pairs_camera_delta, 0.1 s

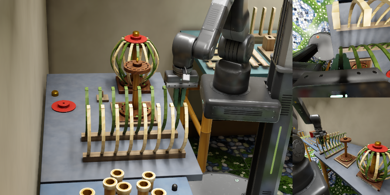R 114 18 1733, -6 86 51, -99 2 -16, 10. Base. Camera 1742, 5 -88 -46

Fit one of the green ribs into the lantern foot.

position x=+0 y=-3 z=-1 rotation rx=+0.0 ry=-0.1 rz=+0.1 grip=-10 | base forward=+0 left=+0 turn_left=+0.0
